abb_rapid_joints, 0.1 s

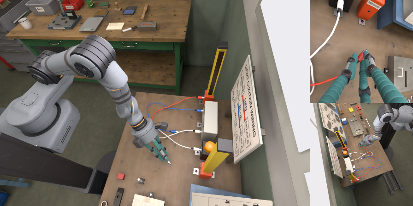R joints 10 90 61 122 35 -47 105, 55 -459 68, -35 -49 -79, -47 -64 61, 17. Torso joints 910. Base. Camera -110 -546 794, 51 22 -83, 20 -97 -13
MoveAbsJ [10.3,90.5,60.8,122.4,35.4,-46.9,104.6], vmax, fine, tool0;
g_MoveTo 17.4;
Set_torso [909.9];
Set_base [0.0,0.0,0.0];

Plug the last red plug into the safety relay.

MoveAbsJ [10.0,88.1,56.0,123.9,31.6,-43.3,101.4], vmax, fine, tool0;
g_MoveTo 0.0;
Set_base [0.0,0.1,0.0];
